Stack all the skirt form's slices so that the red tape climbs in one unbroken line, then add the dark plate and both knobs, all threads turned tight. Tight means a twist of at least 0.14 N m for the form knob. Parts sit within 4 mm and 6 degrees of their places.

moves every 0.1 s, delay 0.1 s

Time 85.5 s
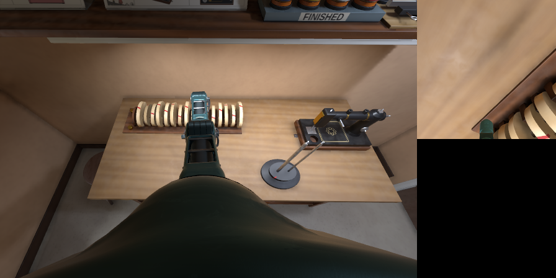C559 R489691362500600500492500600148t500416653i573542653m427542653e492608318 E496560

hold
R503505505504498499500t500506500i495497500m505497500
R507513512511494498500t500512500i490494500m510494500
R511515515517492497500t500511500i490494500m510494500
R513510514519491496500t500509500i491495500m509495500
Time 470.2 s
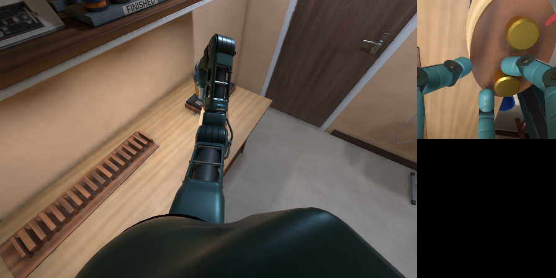C554 R496615387500600500560500420036t500474652i523513653m477513653e502597321 E464554

R507500469
R505500474i494497498
R509499492
R517500511i498499500
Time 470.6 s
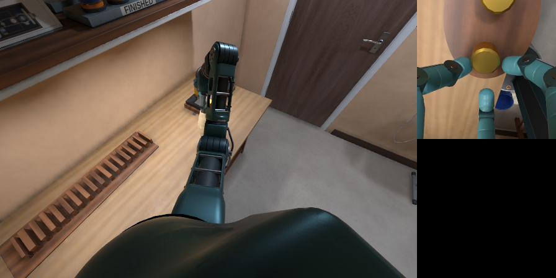C554 R498615378500600501560501420036t500474652i523513652m477513653e501604318 E464554

R522501520
R524502519
R510501514
R490499510
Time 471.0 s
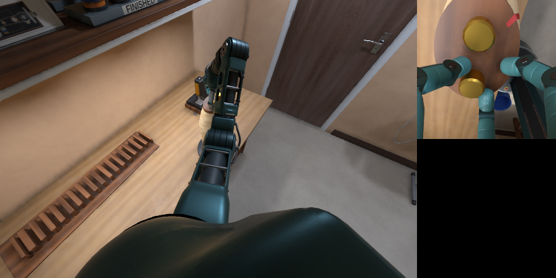C554 R506616384500600499560500420036t500473653i522513653m477513653e506599318 E464554

R473498509i501500500
R467499511
R477500504
R493502490
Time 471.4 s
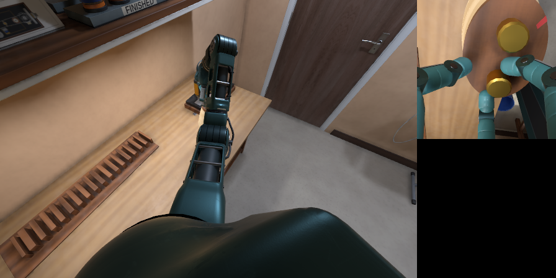C554 R497615388500600500560500420037t500474652i523513653m476514653e502597322 E464554

R504501476
R507500467
R506500474i495497499
R508499492i495497498
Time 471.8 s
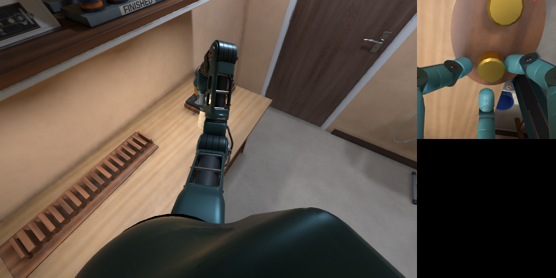C554 R497616378500600501560501420037t500474652i525514653m477513653e500603317 E464554

R516500510i498499499
R524502520
R522502520
R511501513
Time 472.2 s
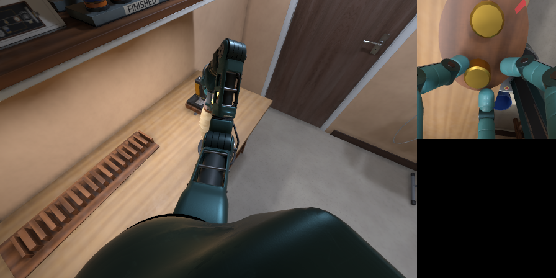C554 R505616383500600500560500420037t500471653i522513652m477513653e506601318 E464554

R490499510
R473498510
R469499509i501500500
R477501506
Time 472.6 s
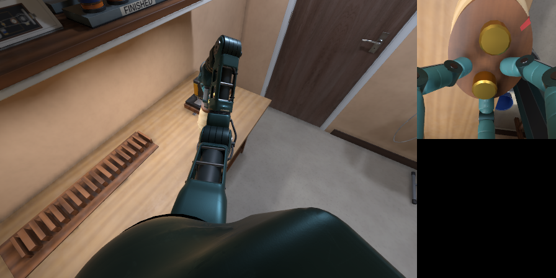C553 R499616388500600500560500420038t500474652i522513652m473515654e502597321 E464554

R493502490
R503500475
R507500469
R505499473i495497499
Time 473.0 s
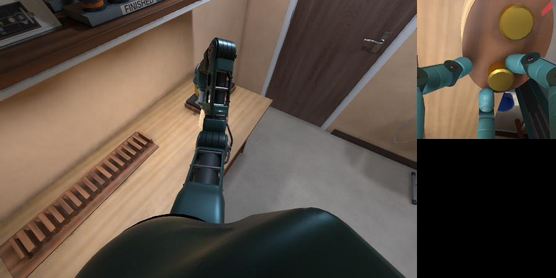C554 R497616381500600501560500420039t500474652i528516653m477513653e500601317 E464554

R509499492i494497499
R517500511i498499500
R522502519
R524502519
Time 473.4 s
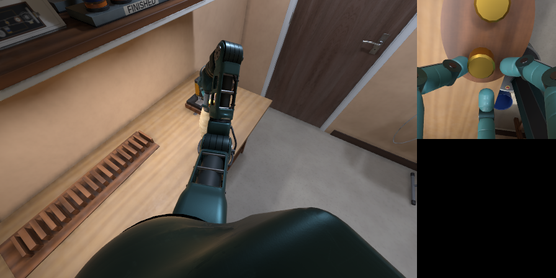C554 R502616381500600500561500420037t500471653i522513652m477513653e505603318 E464554

R510501514i501500500
R490499509
R477499505
R474499504
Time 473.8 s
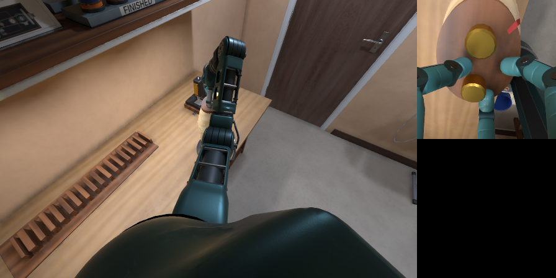C554 R503616386500600499560500420037t500474652i523513652m476514653e503598320 E464554

R484500499
R501502492
R508501491
hold
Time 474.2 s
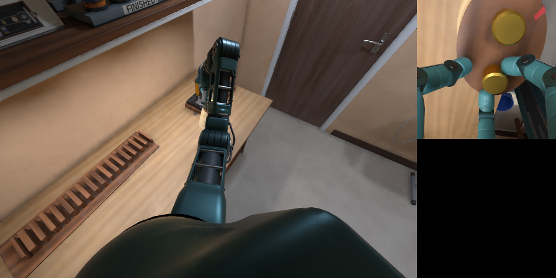C554 R500616383500600500560500420036t500474652i523513652m478513652e503600318 E464554

hold
hold
hold
hold
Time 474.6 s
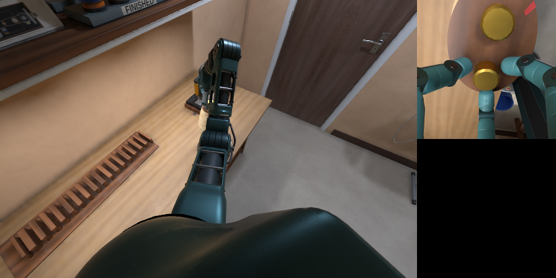C554 R500616383500600500560500420036t500474652i523513652m478513652e503601319 E464554

R500498501500476500500t500505500i496498500m504498500
R500496500500457500500
R500497500500467500500t500505500i496498500m504498500
Rt500504500i496497500m504498500
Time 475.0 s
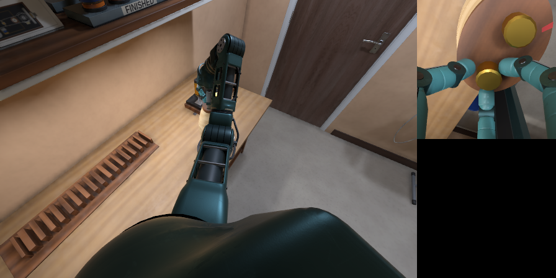C554 R499615383500600500585500448029t500478652i520512652m481511652e504596321 E464554

R499501500t500502499i497498499m503498499
R499500500500504500500t500509496i487493494m513493494
R500500500500516500500t500516492i478487487m522488487
R500500500500529500500t500516492i478487486m522488486
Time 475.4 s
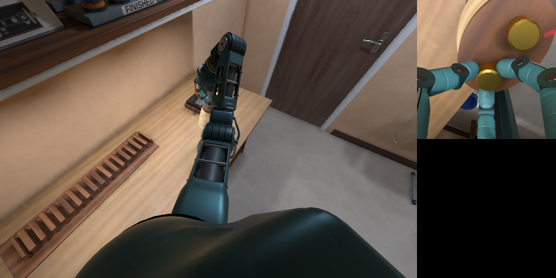C554 R500615383500600500585500447022t500482651i518510652m483510652e505595321 E464554

R499499500500536500500i478487486m522488486
R499499500501538500500m521488487
R499499500501538500500
R499498499500536500500t500515492m521488487
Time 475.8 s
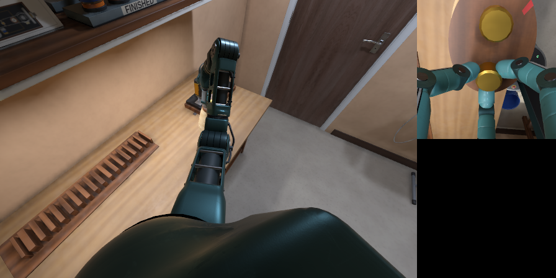C554 R499616384500600500548500412020t500483651i518510652m484509651e502601319 E464554

R499498499500523500500i477487486m522487486
Rt500516492m524487485
R497498499500503500500i477487486
hold
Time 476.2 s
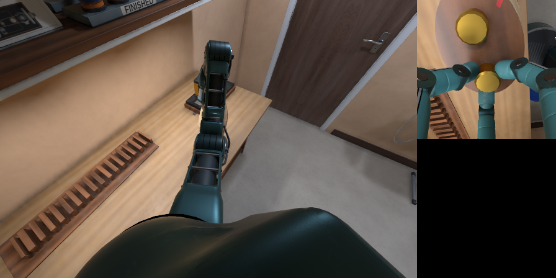C554 R500616384500600500524500403021t500483651i517510651m483510652e499603318 E464554

Rt500516491
Rt500512494i483490490m519489490
Rt500504498i494497497m507496497
R497497499t500499500i501500500m499500500
Rt500499500
R498497499t500499500i501500500m498501500
